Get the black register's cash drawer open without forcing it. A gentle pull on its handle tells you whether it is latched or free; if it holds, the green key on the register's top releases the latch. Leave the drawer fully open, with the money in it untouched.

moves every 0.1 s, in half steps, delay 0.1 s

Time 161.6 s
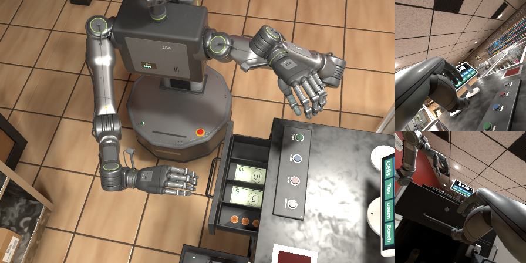C561 R473803372581558498557419484049t518522648i525589650m505589649r485590645l467593630e391835443 L560749401535564432470577557050t518478648i525411649m505411649r485410645l468408630e597789466

hold
hold
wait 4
R498496506
hold
hold
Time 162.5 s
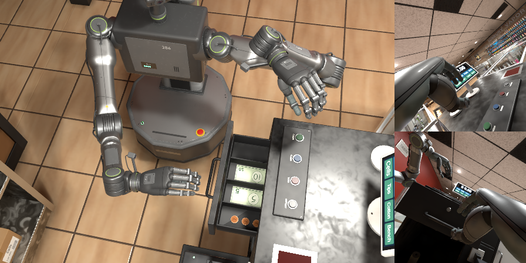C561 R474804372583556500556418488049t518522648i525589650m505589649r485590645l467593630e392833442 L560748401535564432470577557050t518478648i525411649m505411649r485410645l468408630e597789466

hold
R508506503t500501500i500498500m500499500r500499500l500499500
R522516502t500504500i500494500m500495500r500495500l500495500
R542530501t500505500i500494500
R556538502i500493500m500495500r500495500l500495500
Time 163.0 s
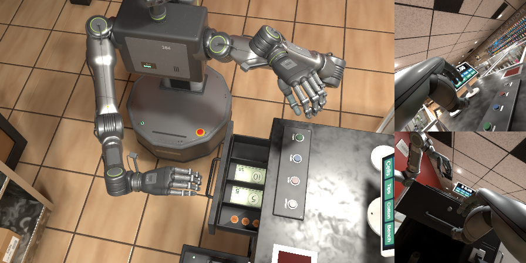C561 R476806373583556500556418488044t518525648i525585650m505586649r485587645l467590630e393834443 L560748401535564432470577557050t518478648i525411649m505411649r485410645l468408630e597789466

R560540502t500504500i500493500m500495500r500495500l500495500
R558538504t500503500i500493500m500495500r500495500l500495500
R544530503t500504500i500493500m500495500r500495500l500495500
R530522504t500504500i500493500m500495500r500495500l500495500
R516512503t500504500i500493499m500495500r500495500l500495500
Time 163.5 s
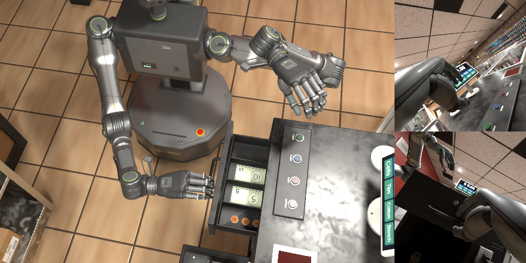C561 R487813372583556500556418488029t518530648i525575650m505578649r485580645l467582630e400835444 L560749401535564432470577557050t518478648i525411649m505411649r485410645l468408630e596789466

Rt500504500i500493499m500495500r500495500l500495500
Rt500504500i500494500m500495500r500495500l500495500
Rt500505500i500496500m500495500r500495500l500495500
Rt500505500i500495500m500495500r500495500l500495500
Rt500505500i500494500m500495500r500495500l501495500
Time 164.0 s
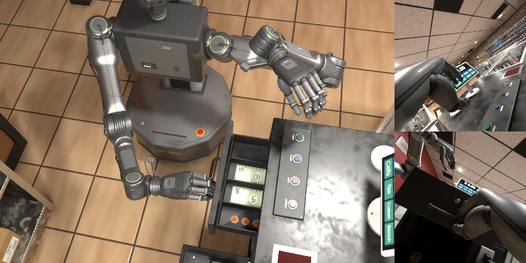C561 R489814372583556500556418488013t518537648i525566649m505570649r485571645l467573630e402835445 L560748401535564432470577557050t518478648i525411649m505411649r485410645l468408630e596789466

Rt500505500i500499500m500495500r500499500l501495500
Rt499505500m500495500r500501500l500495500
Rt499505500i500501499m500495500l500495500
Rt500505500m500496500l500495500
Rt500501499i500497499m500499499r500499499l500496500
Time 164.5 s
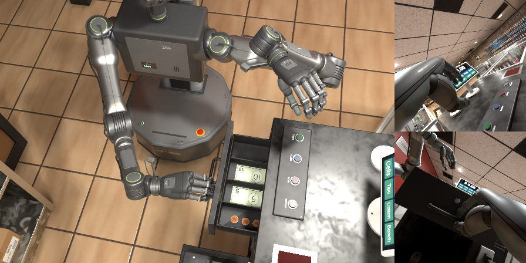C561 R489815372583556500556418488003t518543648i525566650m505563650r485571645l467565630e402835445 L560749401535564432470577557050t518478648i525411649m505411649r485410645l468408630e596789466

Rt502515495i499490497m500497498r500497499l500495500
Rt503528488i499482493m500493496r500495498
Rt504529487r500496499
Rt503527488
Rt504530486i497483492m501494497r500496499
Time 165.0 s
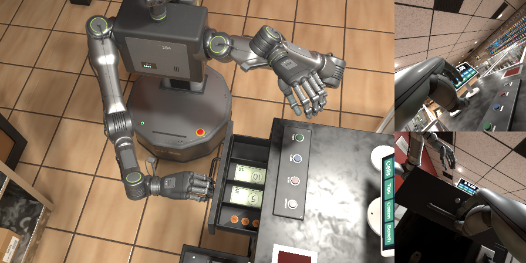C561 R489815372583556500556418488000t518546647i527563649m504560648r485570644l467561630e402835445 L560749401535564432470577557050t518478648i525411649m505411649r485410645l468408630e596789466

R494494504t505535482i497480490m501492495
R486494505
R470494506m501493496
R445490510r501496499
R417490516
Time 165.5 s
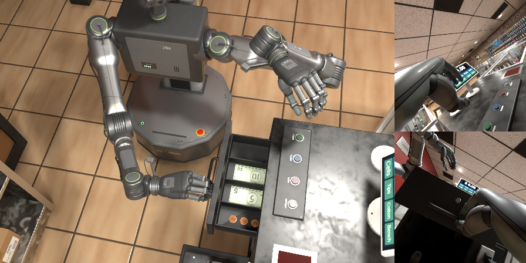C561 R486815373583556500556418489000t517547646i520563648m505560648r485569644l467560630e400838445 L560749401535564432470577557050t518478648i525411649m505411649r485410645l468408630e596789466

R395490520
R381490523
R383490523
R395490520 L498496504
R419492516
